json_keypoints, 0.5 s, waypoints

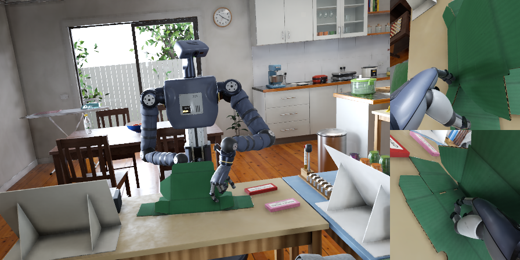R 401 15 -3, 17 11 -98, 86 48 20, 0, tips 33 78 94, 29 110 121, 5 41 64, -10 37 59, -22 38 55. L 487 136 61, -15 29 -94, -47 82 33, 90, tips 16 5 124, 21 -101 124, 6 -98 125, -10 -40 66, -22 -39 60. Base. Camera 1850 113 659, -98 -6 -21, -4 99 -9
{"right": {"points": [380.6, 2.0, 114.0, 392.7, 10.4, -5.5, 409.8, 19.9, -1.4], "thumb": [32.9, 77.7, 94.4], "index": [29.1, 109.6, 121.2], "middle": [5.4, 40.6, 64.3], "ring": [-10.1, 37.5, 58.6], "little": [-21.9, 37.7, 54.8]}, "left": {"points": [505.2, 101.1, 174.4, 461.1, 180.9, 79.0, 512.9, 91.0, 43.0], "thumb": [15.5, 5.0, 124.3], "index": [21.0, -101.3, 124.5], "middle": [6.5, -98.4, 125.4], "ring": [-9.7, -40.5, 66.3], "little": [-21.7, -38.6, 59.7]}, "base": [0.0, 0.0, 0.000]}

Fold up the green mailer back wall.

{"right": {"points": [383.5, 3.9, 101.8, 390.0, 7.2, -18.3, 407.4, 16.6, -15.5], "thumb": [32.9, 77.7, 94.3], "index": [27.7, 93.4, 126.2], "middle": [5.4, 40.4, 65.1], "ring": [-10.2, 37.5, 58.3], "little": [-22.1, 37.1, 55.5]}, "left": {"points": [501.6, 120.4, 162.7, 486.7, 191.0, 55.8, 506.0, 100.4, 35.3], "thumb": [15.3, 5.0, 124.4], "index": [26.0, -86.4, 127.4], "middle": [6.3, -98.7, 125.5], "ring": [-9.8, -40.4, 66.0], "little": [-21.5, -38.6, 59.7]}, "base": [0.2, 0.0, 0.000]}
